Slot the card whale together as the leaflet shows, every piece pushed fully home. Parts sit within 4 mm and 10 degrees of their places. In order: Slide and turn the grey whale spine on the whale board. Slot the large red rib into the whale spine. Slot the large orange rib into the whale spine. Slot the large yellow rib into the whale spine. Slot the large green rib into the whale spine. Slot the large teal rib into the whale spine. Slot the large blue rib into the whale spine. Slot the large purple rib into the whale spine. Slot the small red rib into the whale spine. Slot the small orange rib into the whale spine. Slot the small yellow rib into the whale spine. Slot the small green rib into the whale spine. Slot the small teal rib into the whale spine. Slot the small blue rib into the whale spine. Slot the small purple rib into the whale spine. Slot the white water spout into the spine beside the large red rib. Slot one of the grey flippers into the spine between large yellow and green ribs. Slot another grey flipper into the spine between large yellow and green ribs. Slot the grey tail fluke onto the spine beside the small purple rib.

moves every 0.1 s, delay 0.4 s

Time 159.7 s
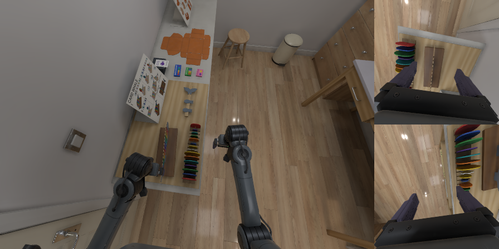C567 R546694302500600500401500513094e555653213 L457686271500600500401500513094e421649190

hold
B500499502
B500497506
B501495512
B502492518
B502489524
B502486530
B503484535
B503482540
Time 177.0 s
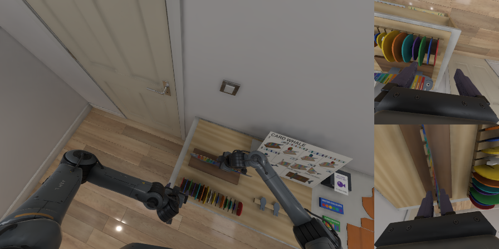C567 R548717285475596510464500407020e602635214 L490713250512594532407500537077e410624268

R541487489504500509540 L502510502
R542491488503500509540 L501506501500500500500
R543493487503500509540 L501502500
R542496487503500509540
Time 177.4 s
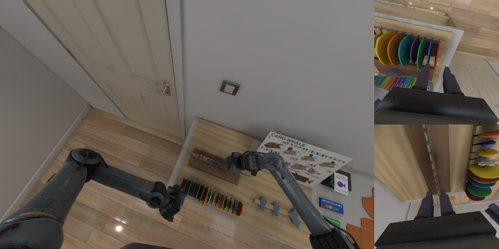C567 R558707282464592514464500407020e613628206 L491718251513594532407500537020e413624269

R539497489504500509534
R529498493504500509500
R518498495503500508500
R507499497502500505500
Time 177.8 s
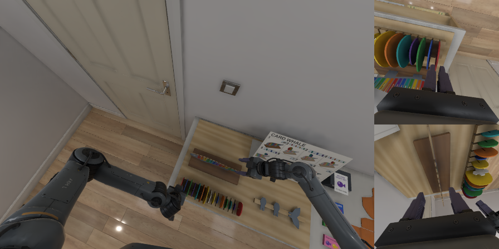C567 R577704276452586518464500407060e623618196 L491720251513594532407500537011e414625269

hold
hold
R500500501
hold
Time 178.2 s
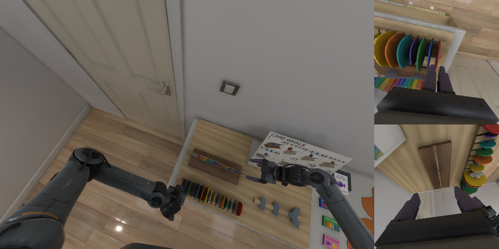C567 R586703274443579522464500407094e626614193 L491720251513594532407500537011e414625269

hold
hold
L500509500
L500518500
L500522500
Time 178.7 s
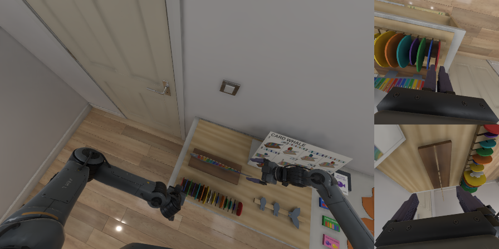C567 R586703274443579522464500407094e626614193 L491720251513594532407500537011e414625269

L500521500e513504501
L500516499e510503501
L500510500e506502500
hold
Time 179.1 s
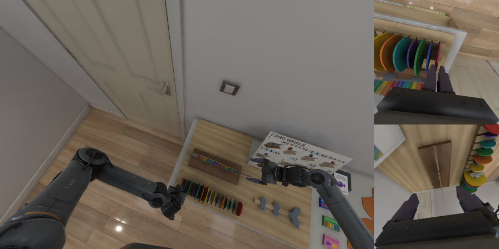C567 R586703274443579522464500407094e626614193 L491726251513594532407500536011e418626269

hold
hold
L500500500500500500489
hold
